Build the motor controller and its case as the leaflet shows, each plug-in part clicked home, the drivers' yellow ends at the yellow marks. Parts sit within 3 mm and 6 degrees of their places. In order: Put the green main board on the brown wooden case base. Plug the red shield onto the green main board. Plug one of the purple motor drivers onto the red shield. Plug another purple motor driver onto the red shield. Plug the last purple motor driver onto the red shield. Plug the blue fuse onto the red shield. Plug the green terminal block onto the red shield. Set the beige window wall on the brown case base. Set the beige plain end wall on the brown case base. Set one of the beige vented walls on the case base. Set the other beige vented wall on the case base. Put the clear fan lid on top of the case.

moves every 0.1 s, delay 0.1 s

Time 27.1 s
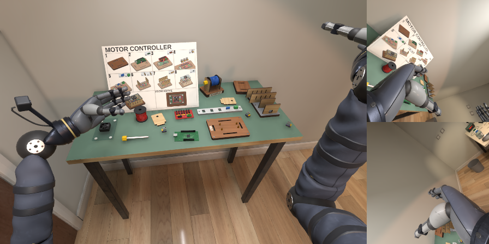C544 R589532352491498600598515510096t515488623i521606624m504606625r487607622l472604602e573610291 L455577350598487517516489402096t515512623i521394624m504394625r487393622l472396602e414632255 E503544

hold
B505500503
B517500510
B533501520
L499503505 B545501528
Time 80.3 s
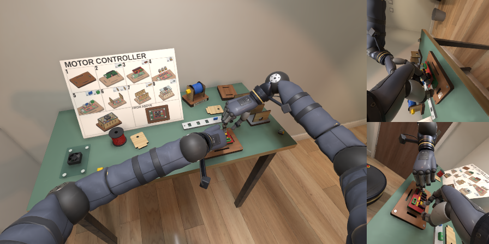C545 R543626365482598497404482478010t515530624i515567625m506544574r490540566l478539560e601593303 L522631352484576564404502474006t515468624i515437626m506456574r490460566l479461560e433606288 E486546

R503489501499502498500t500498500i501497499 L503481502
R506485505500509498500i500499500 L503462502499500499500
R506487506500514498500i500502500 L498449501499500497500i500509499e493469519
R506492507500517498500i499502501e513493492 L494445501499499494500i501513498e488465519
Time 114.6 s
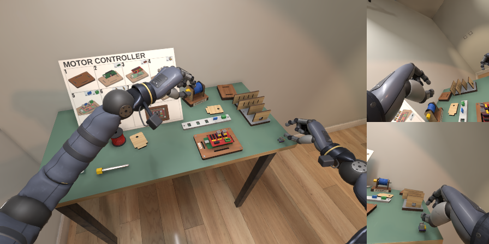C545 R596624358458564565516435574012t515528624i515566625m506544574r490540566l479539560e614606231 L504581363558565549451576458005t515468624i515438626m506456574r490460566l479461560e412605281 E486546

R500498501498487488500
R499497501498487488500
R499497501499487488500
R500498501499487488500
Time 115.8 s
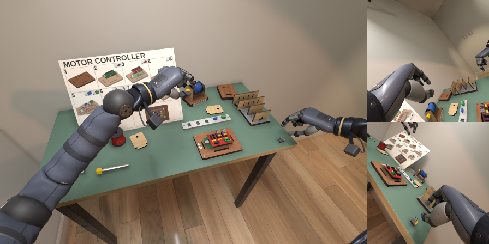C545 R595623359468589533436454561012t515528624i515566625m506544574r490540566l479539560e625591251 L504581363558565549451576458005t515468624i515438626m506456574r490460566l479461560e412605281 E486546

R499499501498484491500
R499499501498484491500
R499500501498484492500e502484522
R499500501498484492500
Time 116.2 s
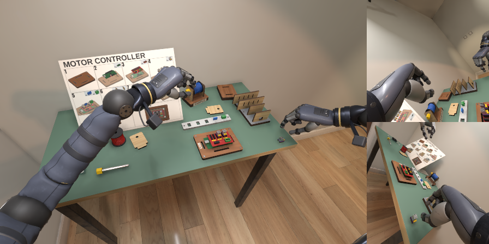C545 R595623359473593523417465544012t515528624i515566625m506544574r490540566l479539560e628583260 L504581363558565549451576458005t515468624i515438626m506456574r490460566l479461560e412605281 E486546

R499500501498484492500
R500500500498484492500
R500500500497484493500
R499500501497484493500
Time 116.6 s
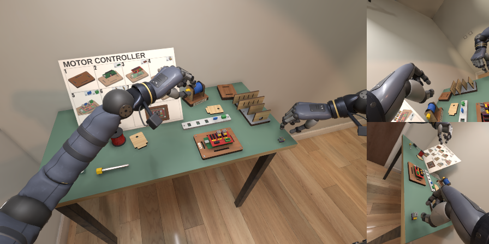C545 R595623359480597514406477523012t515528624i515566625m506544574r490540566l479539560e627578271 L504581363558565549451576458005t515468624i515438626m506456574r490460566l479461560e412605281 E486546

R498501501497484493500
R498501501497484494500
R499502501497483494500
R499502501497483494500
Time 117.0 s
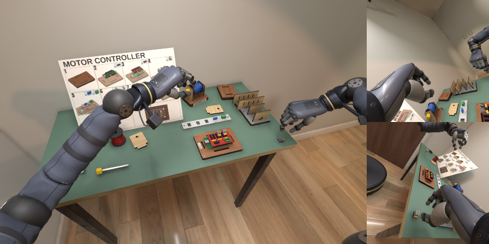C545 R595624359487599506401487500012t515528624i515566625m506544574r490540566l479539560e622581281 L504581363558565549451576458005t515468624i515438626m506456574r490460566l479461560e412605281 E486546

R498504501497485494500
R498505501497487495500
R499503500498491497500
hold
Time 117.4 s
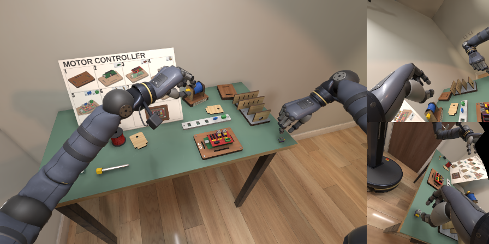C545 R595625359494600499402494479012t515528624i515566625m506544574r490540566l479539560e616583290 L504581363558565549451576458005t515468624i515438626m506456574r490460566l479461560e412605281 E486546

hold
hold
hold
hold
R500489500
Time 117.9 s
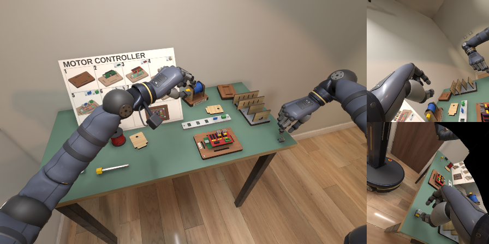C545 R595625359494600499403494477012t515528624i515566625m506544574r490540566l479539560e615583292 L504581363558565549451576458005t515468624i515438626m506456574r490460566l479461560e412605281 E486546

R500478500
R500471500
R500471499
R500481499
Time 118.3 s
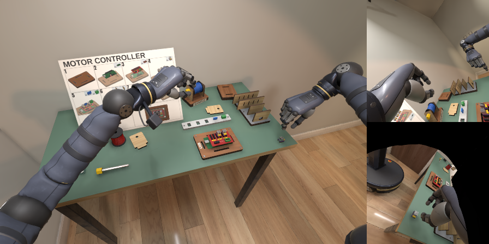C545 R595618359494600499403494478012t515528624i515566625m506544574r490540566l479539560e616580292 L504581363558565549451576458005t515468624i515438626m506456574r490460566l479461560e412605281 E486546

R500494500
hold
hold
hold
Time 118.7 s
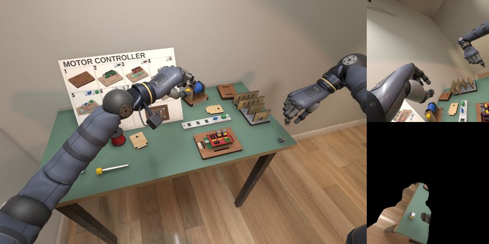C545 R595613359494600499403494478012t515528624i515566625m506544574r490540566l479539560e616579292 L504581363558565549451576458005t515468624i515438626m506456574r490460566l479461560e412605281 E486546

R499500500
R498500501501501500500
R498500503502501501500
R497501504502501501500
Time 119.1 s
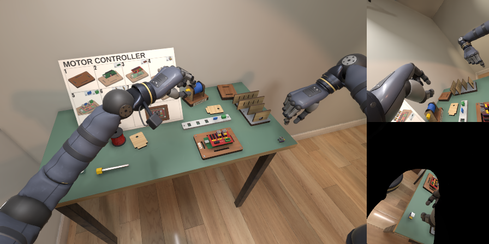C545 R594613359494600500403494478012t515528624i515566625m506544574r490540566l479539560e616579292 L504581363558565549451576458005t515468624i515438626m506456574r490460566l479461560e412605281 E486546

R495502506503502501500e502497498
R493502507504502501500
R492501508505503502500
R491501510506503503500
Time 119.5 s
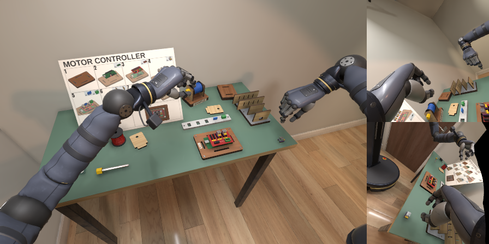C545 R592614362492600505402493480012t515528624i515566625m506544574r490540566l479539560e617578292 L504581363558565549451576458005t515468624i515438626m506456574r490460566l479461560e412605281 E486546

R490501511507504503500e503499496
R488501513507504503500e503497496
R487501513507505503500
R486500515508505504500
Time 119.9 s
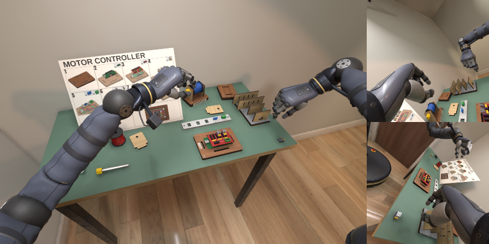C545 R587614368489598515401491486012t515528624i515566625m506544574r490540566l479539560e617578291 L504581363558565549451576458005t515468624i515438626m506456574r490460566l479461560e412605281 E486546

R486500515509506505500e502502496
R485499516510506505500e504498495
R485497517510507505500e504498495
R484497517510508506500e503501495
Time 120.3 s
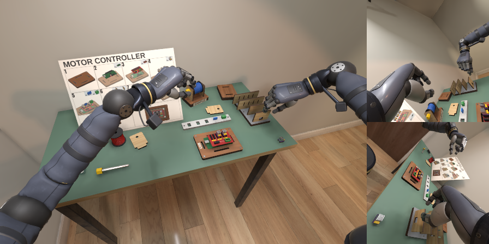C545 R581614376484594530401486493012t515528624i515566625m506544574r490540566l479539560e618579290 L504581363558565549451576458005t515468624i515438626m506456574r490460566l479461560e412605281 E486546

R484497517510508507500e503500495
R484495517510509507500e503500495
R484494517511510507500e503501495
R485493517511510508500e503500494
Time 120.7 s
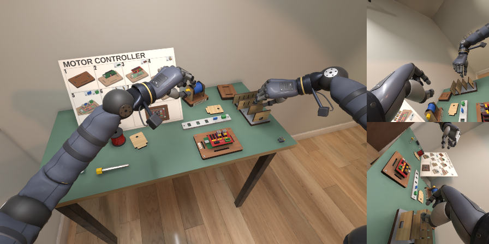C545 R573612384480587545403476503012t515528624i515566625m506544574r490540566l479539560e619579288 L504581363558565549451576458005t515468624i515438626m506456574r490460566l479461560e412605281 E486546

R486492516510511509500e503500494
R487492515509512509500e503501494
R489492514509513509500e504499494
R492492513509514509500e504499494
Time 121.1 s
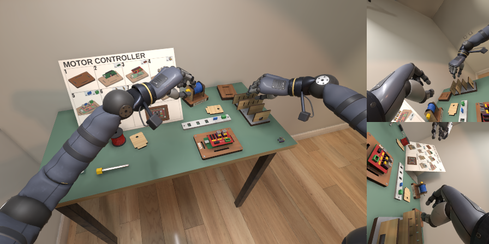C545 R567608392479577561408463515012t515528624i515566625m506544574r490540566l479539560e620579286 L504581363558565549451576458005t515468624i515438626m506456574r490460566l479461560e412605281 E486546

R494492512509515509500e503500494
R496493510508515510500e503500494
R500493508507516510500e503499495
R503496507506518510500
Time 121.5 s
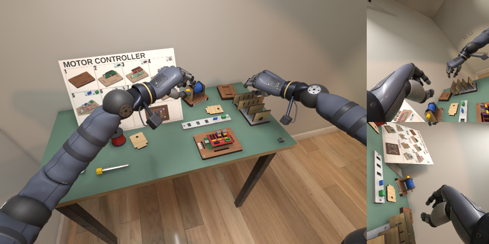C545 R566605397484566574420448530012t515528624i515566625m506544574r490540566l479539560e622578283 L504581363558565549451576458005t515468624i515438626m506456574r490460566l479461560e412605281 E486546

R506497505505519510500
R510499503503520511500
R514500502502522513500
R519501501501524515500
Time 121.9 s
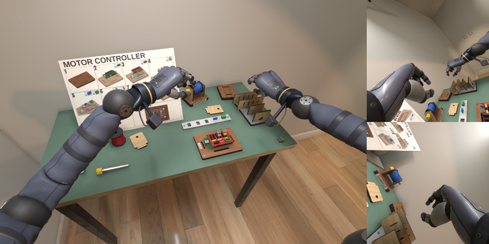C545 R570604399497560580441434547012t515528624i515566625m506544574r490540566l479539560e623578281 L504581363558565549451576458005t515468624i515438626m506456574r490460566l479461560e412605281 E486546

R525503501499526517500
R533503501498529519500
R541504501497532520500
R550503500496535520500
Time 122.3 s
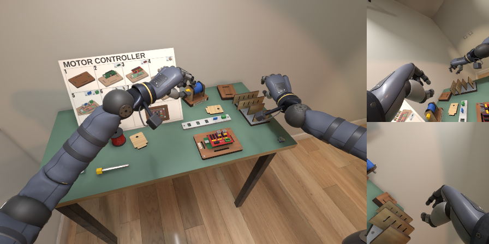C545 R583605400513563577484425564012t515528624i515566625m506544574r490540566l479539560e623578280 L504581363558565549451576458005t515468624i515438626m506456574r490460566l479461560e412605281 E486546

R559503496493538520500
R565504490489540518500
R563505483483537514500e497501506
R554506476477530511500e498500505
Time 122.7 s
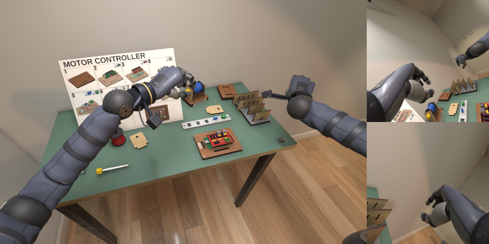C545 R609608396531578555542437565012t515528624i515566625m506544574r490540566l479539560e622580281 L504581363558565549451576458005t515468624i515438626m506456574r490460566l479461560e412605281 E486546

R542507471471522509500e498497506
R528508467466512509500e499494506
R513508467464501509500
R502508470464491509500
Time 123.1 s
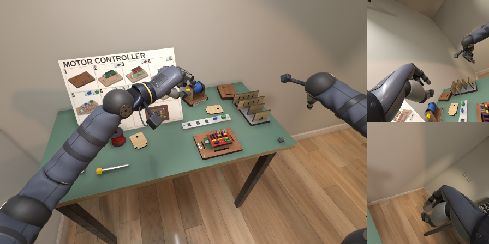C545 R625612380527596506567476571012t515528624i515566625m506544574r490540566l479539560e622578283 L504581363558565549451576458005t515468624i515438626m506456574r490460566l479461560e412605281 E486546

R494507473467483509500
R488507477470478510500
R486507480473475510500e498494506
R485506482476472511500e499492505
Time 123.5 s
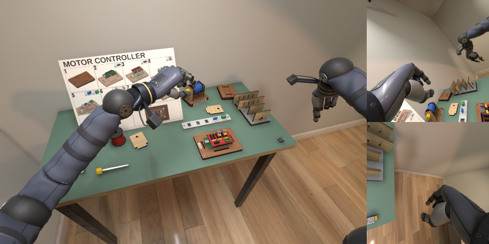C545 R621616367518592466545523586012t515528624i515566625m506544574r490540566l479539560e622575285 L504581363558565549451576458005t515468624i515438626m506456574r490460566l479461560e412605281 E486546

R486504484480470511500e500492504
R486504486483470512500e499495505
R486503488485470512500e498495506
R487502490488469512500e498496506
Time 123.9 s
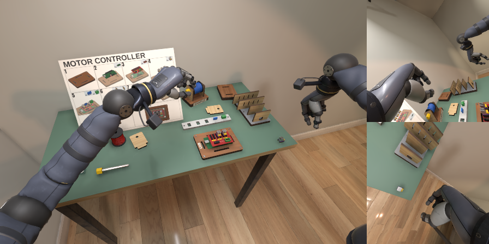C545 R615618360523583449498553585012t515528624i515566625m506544574r490540566l479539560e622572287 L504581363558565549451576458005t515468624i515438626m506456574r490460566l479461560e412605281 E486546

R488500491490470513500e499494504
R489499492492471514500e499494504
R490498494495472514500e499496504
R490498495496474514500e499495503
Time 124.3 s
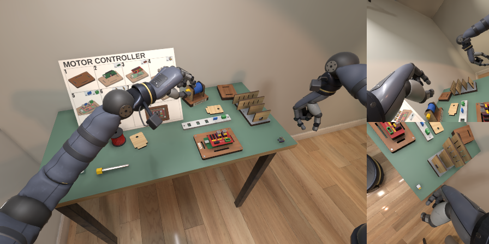C545 R610618356530581450452559565012t515528624i515566625m506544574r490540566l479539560e621570289 L504581363558565549451576458005t515468624i515438626m506456574r490460566l479461560e412605281 E486546

R491497496498475514500e499495504
R491496497500476514500e500495501
R491495497501477514500e500495502
R492495498502478514500e499496504
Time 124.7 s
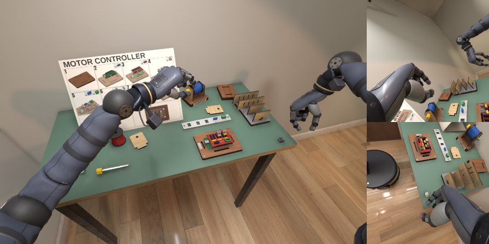C545 R606617355531586458424548543012t515528624i515566625m506544574r490540566l479539560e621568290 L504581363558565549451576458005t515468624i515438626m506456574r490460566l479461560e412605281 E486546

R493495500503480513500e499496503
R493495500504482513500e500495502
R493494501504483512500e499496503
R494494501505484512500e499497503
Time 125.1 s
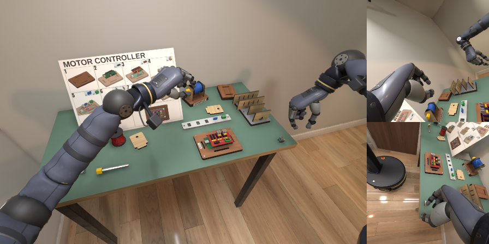C545 R602615355522594473405527515012t515528624i515566625m506544574r490540566l479539560e621566291 L504581363558565549451576458005t515468624i515438626m506456574r490460566l479461560e412605281 E486546

R494494501505486511500e500496500
R495494501505487510500e500495500
R495495502506488510500e500496501
R495495502506490509500
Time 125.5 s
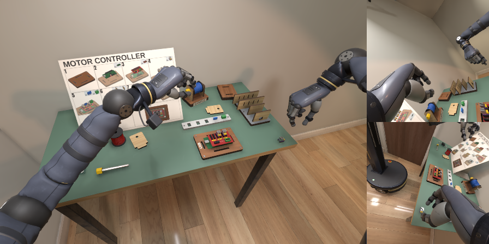C545 R599612357511598484401511495012t515528624i515566625m506544574r490540566l479539560e620564292 L504581363558565549451576458005t515468624i515438626m506456574r490460566l479461560e412605281 E486546

R496495502505491508500 L500500500
R496495502504492507500
R496496502504493506500e499498501
R497496501504495505500e501496500
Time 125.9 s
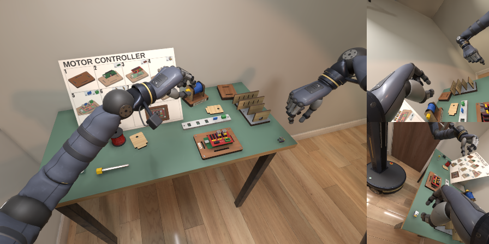C545 R597610358501600493402500482012t515528624i515566625m506544574r490540566l479539560e620564292 L504581363558565549451576458005t515468624i515438626m506456574r490460566l479461560e412605281 E486546

R498496501504496505500e501497499
R498497501503496504500e500498500
R498499500502497502500
R499499500501499501500
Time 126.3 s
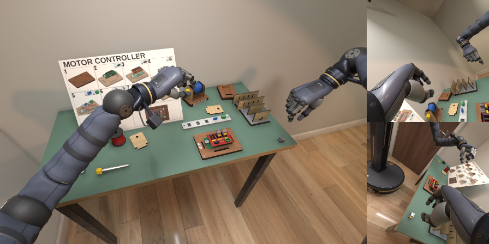C545 R596609359495600498403495476012t515528624i515566625m506544574r490540566l479539560e620563292 L504581363558565549451576458005t515468624i515438626m506456574r490460566l479461560e412605281 E486546

hold
hold
R499501500
R499509500
R500519500500499501500
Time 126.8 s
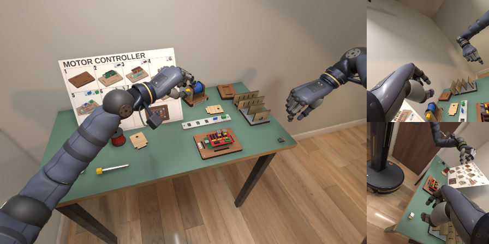C545 R596609359494600499403494475012t515528624i515566625m506544574r490540566l479539560e620563292 L504581363558565549451576458005t515468624i515438626m506456574r490460566l479461560e412605281 E486546

R500529500
R500533501
R500529500
R500521500
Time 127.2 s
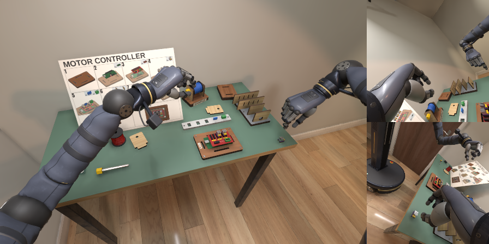C545 R596620359493600498404493475012t515528624i515566625m506544574r490540566l479539560e619566293 L504581363558565549451576458005t515468624i515438626m506456574r490460566l479461560e412605281 E486546

R500511499
hold
hold
hold
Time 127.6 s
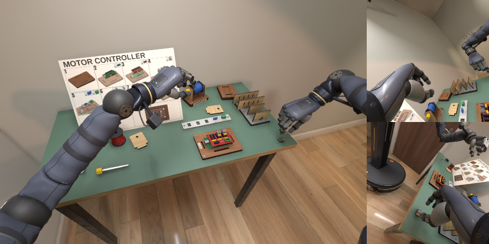C545 R596626359493600498404493475012t515528624i515566625m506544574r490540566l479539560e619568293 L504581363558565549451576458005t515468624i515438626m506456574r490460566l479461560e412605281 E486546

hold
R499509500
R499518500
R499520500
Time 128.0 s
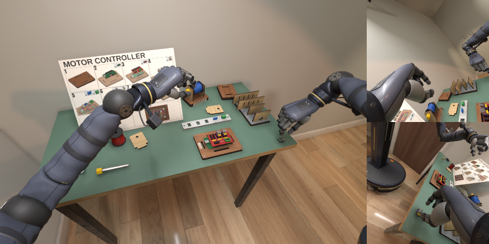C545 R595629359494600498404493474012t515528624i515566625m506544574r490540566l479539560e619568293 L504581363558565549451576458005t515468624i515438626m506456574r490460566l479461560e412605281 E486546

R499516500t500504500i500496500
R499509499t500505500
R499504499500501499500i501495500
Rt500504500i501495500
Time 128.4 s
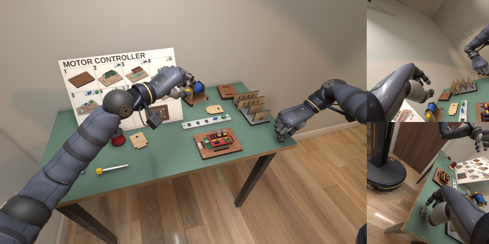C545 R595634359494600498403493475007t515531624i515563625m506544574r490540566l479539560e618571294 L504581363558565549451576458005t515468624i515438626m506456574r490460566l479461560e412605281 E486546

R500500500500500500500t500504500i501495500
Rt500504500i500495500
Rt500502500i499500500
R500500500t500504498i500495498l500500499
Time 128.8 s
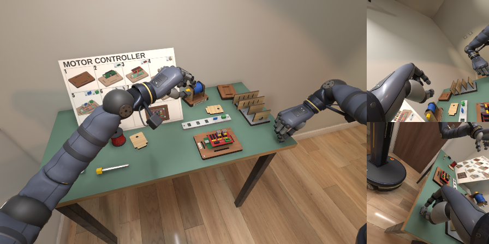C545 R595635359494600498403494475002t515534625i516559626m506544574r490540566l479539560e618571294 L504581363558565549451576458005t515468624i515438626m506456574r490460566l479461560e412605281 E486546

Rt501508497i502491497m500500497r500500497l500500498
Rt501511496i502488496l501500497
Rm500500497r500500497
R500498500m500500497r500500497l501501497
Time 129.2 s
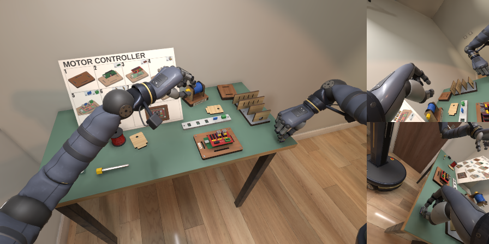C545 R595635359494600498403494475001t515535624i516558625m507544572r490540563l479539558e618571294 L504581363558565549451576458005t515468624i515438626m506456574r490460566l479461560e412605281 E486546

R499489500m500500497r500500497
R497478500500502500500m500500497l501500498
R489471499500507500500m500500497r500500497l500500498
R480468499500513500500
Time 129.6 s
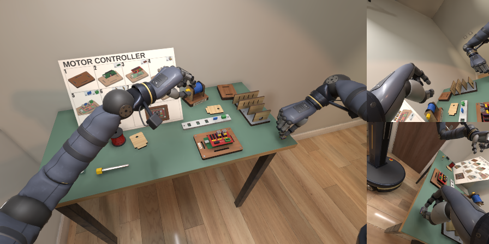C545 R595630359494600498403494476001t515535624i516558625m507544569r490540561l479540555e619569293 L504581363558565549451576458005t515468624i515438626m506456574r490460566l479461560e412605281 E486546

R470472499500520500500m500500497r500501497l500500498
R463478499500524501500
R459484499501527501500m500500497r500501498l500501498
R456487500501529501500
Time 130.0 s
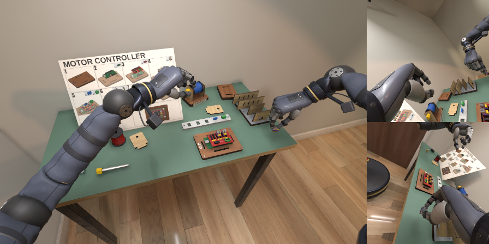C545 R580617359494600500401494508001t515535624i516558625m507544565r490541558l479540553e624564285 L504581363558565549451576458005t515468624i515438626m506456574r490460566l479461560e412605281 E486546

R455491499500530501500
R455494499500530501500m500501499r499501499l500501499
R457496500501528501500
R459498500501526501500e498499506
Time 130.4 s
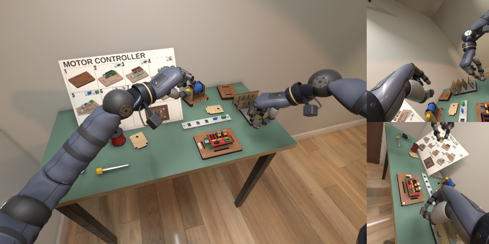C545 R561614359495600503414494550002t515535624i516558625m507545563r490542556l478541551e627561280 L504581363558565549451576458005t515468624i515438626m506456574r490460566l479461560e412605281 E486546

R460500499501526501500e494500513
R460501499501526501500e490508518
R459503499500526501500e485516525
R459506500500527500500e478523532
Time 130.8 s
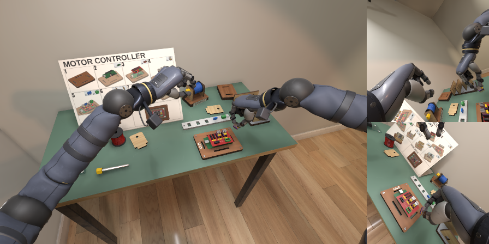C545 R543614359496600506439493579002t515535624i516558625m507545563r490542556l478541551e624563285 L504581363558565549451576458005t515468624i515438626m506456574r490460566l479461560e412605281 E486546

R462508501501526500500
R467512501501523501500
R476516500501517501500
R488519500500508500500
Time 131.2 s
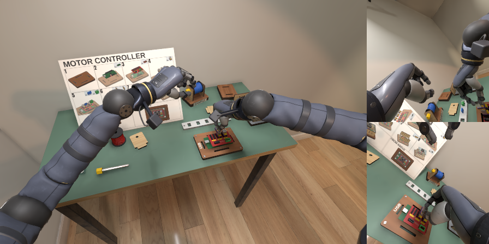C545 R528618359497600508470492595002t515535624i516558625m507545563r490542556l478541551e613572299 L504581363558565549451576458005t515468624i515438626m506456574r490460566l479461560e412605281 E486546

R496517500500503499500
R500509500
hold
hold
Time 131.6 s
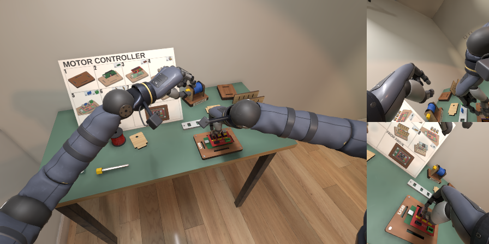C545 R526624359498600508475492597002t515535624i516558625m507545563r490542556l478541551e609577302 L504581363558565549451576458005t515468624i515438626m506456574r490460566l479461560e412605281 E486546

hold
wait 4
R499501499500501500500
R499502499500502500500
R499504500500502500500
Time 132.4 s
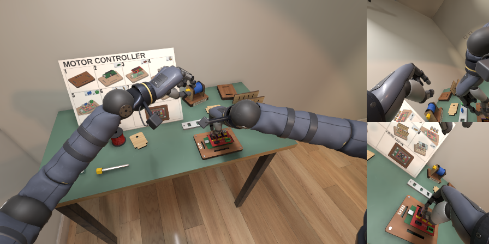C545 R526624359498600508476492597002t515535624i516558625m507545563r490542556l478541551e609577302 L504581363558565549451576458005t515468624i515438626m506456574r490460566l479461560e412605281 E486546

R500505500
R500504500
hold
hold
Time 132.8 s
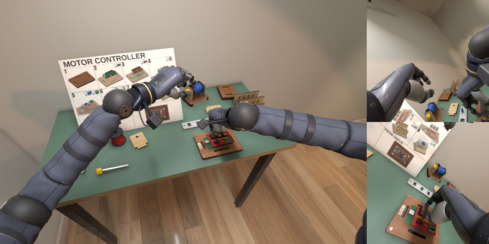C545 R526625359498600508478491597002t515535624i516558625m507545563r490542556l478541551e609578302 L504581363558565549451576458005t515468624i515438626m506456574r490460566l479461560e412605281 E486546

hold
R500503499t502516495i503484494r500501500
R501504499t502520493i503480492
R501504500
Ri504480491
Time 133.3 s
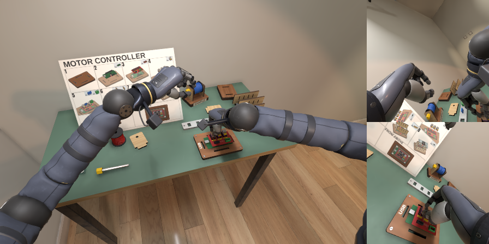C545 R526626359498600509477491597001t515535624i516558625m507545563r490543556l478541551e609578302 L504581363558564549451576458005t515468624i515438626m506456574r490460566l479461560e412605281 E486546

hold
hold
R500506499t504527488i504474487
R500509498t504529487i503472486
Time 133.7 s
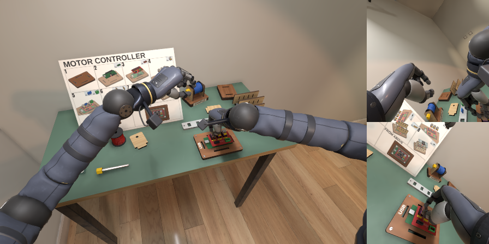C545 R526626359498600509478491597001t515535624i518557625m507545563r490543556l478541551e609578302 L504581363558564549451576458005t515468624i515438626m506456574r490460566l479461560e412605281 E486546

R501512498
R502514499
hold
hold
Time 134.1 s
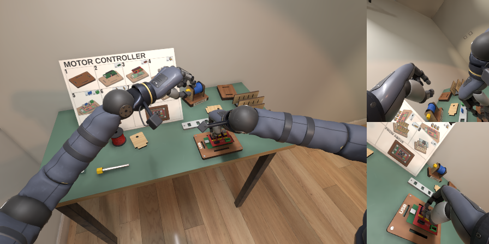C545 R526627359498600509478490597000t515536624i516558625m507545563r490543556l478541551e609579302 L504581363558564549451577458005t515468624i515438626m506456574r490460566l479461560e412605282 E486546

R501511499
R502512499
R502513499
R502513499
